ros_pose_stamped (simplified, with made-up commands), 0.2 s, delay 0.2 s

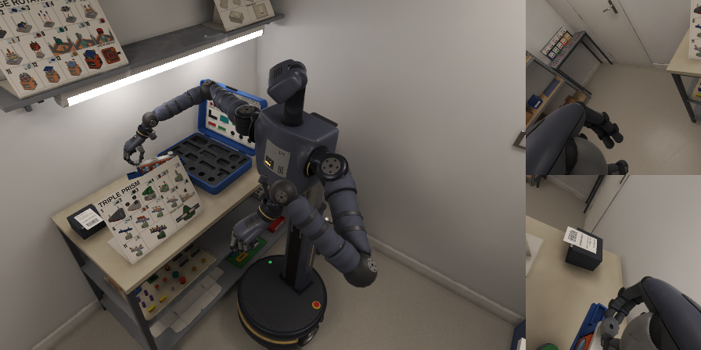R 420 -640 210, 1 0 -100, 97 -24 1, 17, tips 13 31 123, 23 63 125, 6 64 125, -10 43 56, -22 42 51. L 437 202 389, -1 0 -100, -94 34 1, 21, tips 15 -29 125, 24 -65 125, 7 -65 125, -10 -41 66, -21 -39 60. Base. Camera 838 694 1192, -53 -56 -64, -74 67 2
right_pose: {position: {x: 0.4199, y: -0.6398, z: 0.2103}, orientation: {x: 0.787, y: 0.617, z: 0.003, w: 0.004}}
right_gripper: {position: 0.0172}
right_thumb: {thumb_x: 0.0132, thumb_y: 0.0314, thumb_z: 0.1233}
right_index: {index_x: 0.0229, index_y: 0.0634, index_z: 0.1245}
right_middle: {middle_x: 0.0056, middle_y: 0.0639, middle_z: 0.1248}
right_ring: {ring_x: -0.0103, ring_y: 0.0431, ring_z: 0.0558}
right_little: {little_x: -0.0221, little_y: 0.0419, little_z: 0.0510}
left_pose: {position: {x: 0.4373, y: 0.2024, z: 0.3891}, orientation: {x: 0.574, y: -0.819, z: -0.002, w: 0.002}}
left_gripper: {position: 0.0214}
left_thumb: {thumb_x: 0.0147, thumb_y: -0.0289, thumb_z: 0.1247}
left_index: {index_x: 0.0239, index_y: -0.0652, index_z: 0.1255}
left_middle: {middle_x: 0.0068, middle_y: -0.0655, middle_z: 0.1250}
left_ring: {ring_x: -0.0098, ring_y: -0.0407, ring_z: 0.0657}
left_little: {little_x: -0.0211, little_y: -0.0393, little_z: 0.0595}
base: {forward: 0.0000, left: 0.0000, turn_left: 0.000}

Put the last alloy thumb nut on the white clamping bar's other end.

right_pose: {position: {x: 0.4202, y: -0.6378, z: 0.2083}, orientation: {x: 0.926, y: 0.377, z: 0.003, w: 0.005}}
right_gripper: {position: 0.0024}
right_thumb: {thumb_x: 0.0172, thumb_y: 0.0464, thumb_z: 0.1193}
right_index: {index_x: 0.0219, index_y: 0.0556, index_z: 0.1220}
right_middle: {middle_x: 0.0054, middle_y: 0.0561, middle_z: 0.1220}
right_ring: {ring_x: -0.0106, ring_y: 0.0425, ring_z: 0.0560}
right_little: {little_x: -0.0217, little_y: 0.0419, little_z: 0.0511}
left_pose: {position: {x: 0.4374, y: 0.2022, z: 0.3891}, orientation: {x: 0.574, y: -0.819, z: -0.002, w: 0.002}}
left_gripper: {position: 0.0215}
left_thumb: {thumb_x: 0.0146, thumb_y: -0.0284, thumb_z: 0.1249}
left_index: {index_x: 0.0241, index_y: -0.0656, index_z: 0.1258}
left_middle: {middle_x: 0.0068, middle_y: -0.0653, middle_z: 0.1249}
left_little: {little_x: -0.0217, little_y: -0.0394, little_z: 0.0590}
